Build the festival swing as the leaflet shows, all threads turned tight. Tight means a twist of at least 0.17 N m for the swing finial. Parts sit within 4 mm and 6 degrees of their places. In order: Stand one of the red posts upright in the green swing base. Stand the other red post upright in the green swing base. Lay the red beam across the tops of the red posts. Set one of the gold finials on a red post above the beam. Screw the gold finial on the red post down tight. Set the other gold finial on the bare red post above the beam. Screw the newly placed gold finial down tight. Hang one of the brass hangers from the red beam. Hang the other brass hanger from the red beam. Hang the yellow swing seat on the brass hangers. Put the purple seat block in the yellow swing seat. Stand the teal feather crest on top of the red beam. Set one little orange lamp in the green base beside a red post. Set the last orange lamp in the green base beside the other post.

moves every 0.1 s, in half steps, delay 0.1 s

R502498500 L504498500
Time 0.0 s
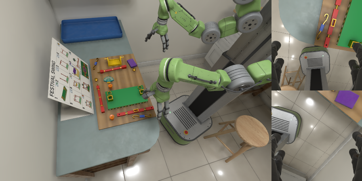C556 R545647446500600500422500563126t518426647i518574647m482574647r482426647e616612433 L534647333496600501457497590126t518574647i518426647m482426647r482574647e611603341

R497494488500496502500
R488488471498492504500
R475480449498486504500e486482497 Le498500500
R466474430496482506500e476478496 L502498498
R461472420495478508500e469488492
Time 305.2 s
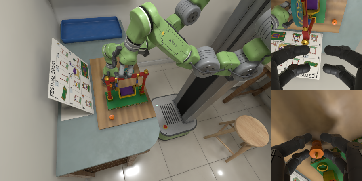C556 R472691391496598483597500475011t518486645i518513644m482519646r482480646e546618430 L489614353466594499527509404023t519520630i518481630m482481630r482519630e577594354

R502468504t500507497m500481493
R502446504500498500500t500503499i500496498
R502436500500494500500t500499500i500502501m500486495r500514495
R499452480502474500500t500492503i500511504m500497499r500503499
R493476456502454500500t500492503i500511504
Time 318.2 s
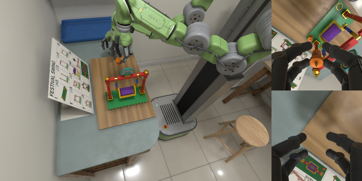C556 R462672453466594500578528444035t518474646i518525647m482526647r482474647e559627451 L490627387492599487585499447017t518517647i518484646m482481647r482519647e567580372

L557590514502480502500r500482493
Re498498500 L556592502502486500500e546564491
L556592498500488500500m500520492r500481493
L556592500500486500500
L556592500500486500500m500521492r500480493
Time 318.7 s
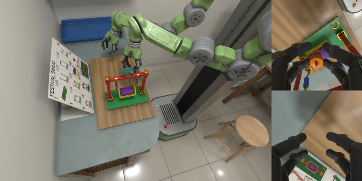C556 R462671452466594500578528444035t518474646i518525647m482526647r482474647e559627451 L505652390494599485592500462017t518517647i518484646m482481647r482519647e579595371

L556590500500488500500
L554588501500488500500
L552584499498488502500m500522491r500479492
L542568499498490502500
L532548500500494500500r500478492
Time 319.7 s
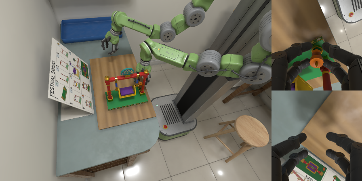C556 R462672453466594500578528444035t518474646i518525647m482526647r482474647e559627451 L522681391496599484597500476017t518517647i518484646m482481647r482519647e594609368

L504500500m500525490
L504508496r500475490
L504518494m500525489
L502520496m500526489r500474489
L502516498
hold
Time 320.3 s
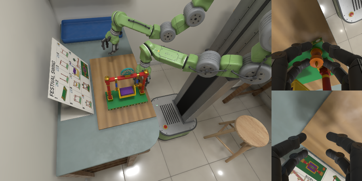C556 R462672452466594500578528444035t518474646i518525647m482526647r482474647e559627451 L522684390496599484597500475017t518517647i518484646m482481647r482519647e594610368

Lm500527488r500473488
hold
hold
Lt500505499i500494500m500522489r500478489
Lt500509499i500491500m500518490r500482490
Lt500508500i500492500m500517491r500484491
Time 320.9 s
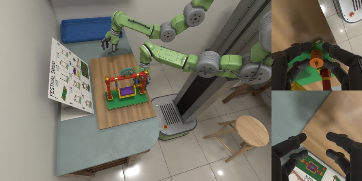C556 R462672453466594500578528444035t518474646i518525647m482526647r482474647e559627451 L522685390496599483597500475019t518518647i518483646m482481647r482519647e594611368

Lm500516492r500485492
Lm500514493r500486493
Lm500513494r500487494
Lm500512495r500488495
Lm500511496r500489496
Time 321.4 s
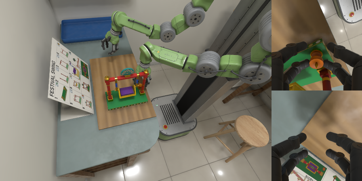C556 R462672453466594500578528444035t518474646i518525647m482526647r482474647e559627451 L522686390496599484597500475035t518526647i518475647m482481644r482519644e594611368

Lm500510497r500490497
Lm500509497r500491498
Lm500508498r500493498
Lm500507498r500493499
Lm500506499r500494499
Lm500505499r500495499
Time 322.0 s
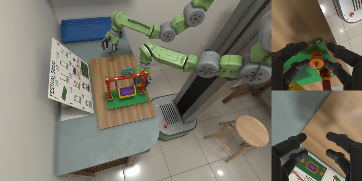C556 R462672453466594500578528444035t518474646i518525647m482526647r482474647e559627451 L522686390496599484597500475035t518526647i518475647m482480645r482520645e594611368

Lm500504499r500496499
Lm500503500r500497500
Lm500502500r500498500
Lm500501500r500499500
Lm500501500r500499500
Lt500502500i500498500m500497500r500503500
Lm500496501r500504500
Lm500495501r500505500
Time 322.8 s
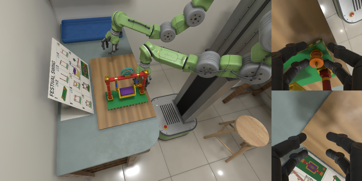C556 R462672453466594500578528444035t518474646i518525647m482526647r482474647e559627451 L522685390496599484597500475037t518527647i518474647m482478646r482522646e594611368

Lm500496501r500504501
Lm500497500r500503501
hold
Lr500501500
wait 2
L502482502
L502462506
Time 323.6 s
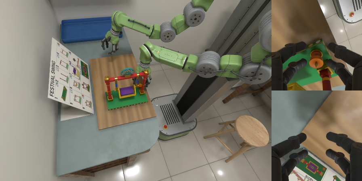C556 R462672453466594500578528444035t518474646i518525647m482526647r482474647e559627451 L522686390496599484597500475039t518528647i518473647m482473646r482527647e594611368

L504452526
L511448545
L535450548
L560454536
L572456528
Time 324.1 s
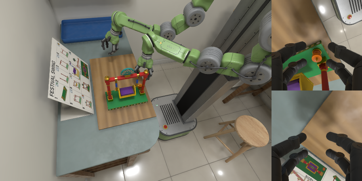C556 R462672453466594500578528444035t518474646i518525647m482526647r482474647e559627451 L525673399495599484597501475039t518528647i518473647m482473646r482527647e595606370

L570460522e539494489
Re498500500 L555470515e528508492
L539480510e518508495
L520490507e508502497
Le500500500
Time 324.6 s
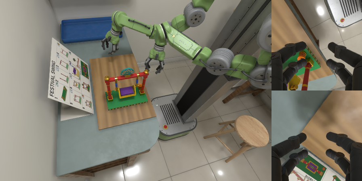C556 R462671452466594500578528444035t518474646i518525647m482526647r482474647e559627451 L540664405495599484597501475039t518528647i518473647m482473646r482527647e604605368

hold
hold
hold
hold
hold
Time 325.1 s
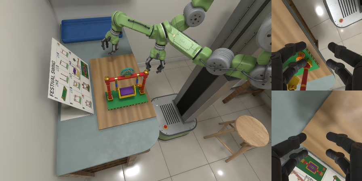C556 R462672453466594500578528444035t518474646i518525647m482526647r482474647e559627451 L541664405496599484597500475039t518528647i518473647m482473646r482527647e605605368

hold
hold
hold
hold
hold
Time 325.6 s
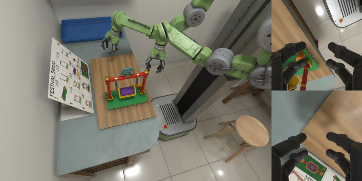C556 R462672453466594500578528444035t518474646i518525647m482526647r482474647e559627451 L541664405496599484597500475039t518528647i518473647m482473646r482527647e605605368

done
